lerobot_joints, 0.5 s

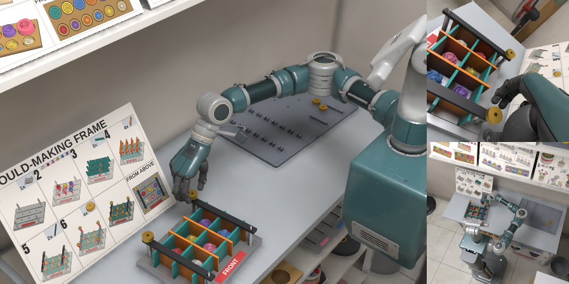R joints 88 17 -91 89 102 -54 -24, 494 150 96, 0 -1 -100, -2 100 -1, 39, tips 15 20 124, 24 74 125, 7 74 125, -10 40 66, -22 39 60. Torso joints 667. Base. Camera -220 868 1034, 53 -59 -61, -75 -66 -1
{"j1.pos": 87.8, "j2.pos": 17.5, "j3.pos": -91.1, "j4.pos": 89.4, "j5.pos": 101.7, "j6.pos": -54.3, "j7.pos": -24.1, "grip.pos": 41, "thumb_x.pos": 15.0, "thumb_y.pos": 19.7, "thumb_z.pos": 124.0, "index_x.pos": 23.8, "index_y.pos": 73.7, "index_z.pos": 125.0, "middle_x.pos": 6.6, "middle_y.pos": 73.9, "middle_z.pos": 125.2, "ring_x.pos": -9.9, "ring_y.pos": 39.9, "ring_z.pos": 65.9, "little_x.pos": -21.6, "little_y.pos": 38.6, "little_z.pos": 59.5, "t1.pos": 666.6, "forward.pos": 0.0, "left.pos": 0.0, "turn_left.pos": 0.0}

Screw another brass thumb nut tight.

{"j1.pos": 83.7, "j2.pos": -1.0, "j3.pos": -83.8, "j4.pos": 56.6, "j5.pos": 117.1, "j6.pos": -94.4, "j7.pos": -93.1, "grip.pos": 37, "thumb_x.pos": 15.0, "thumb_y.pos": 22.7, "thumb_z.pos": 124.0, "index_x.pos": 23.8, "index_y.pos": 71.7, "index_z.pos": 125.0, "middle_x.pos": 6.6, "middle_y.pos": 70.9, "middle_z.pos": 125.2, "ring_x.pos": -9.9, "ring_y.pos": 39.9, "ring_z.pos": 66.1, "little_x.pos": -21.4, "little_y.pos": 38.6, "little_z.pos": 59.5, "t1.pos": 671.7, "forward.pos": 0.0, "left.pos": 0.0, "turn_left.pos": 0.0}
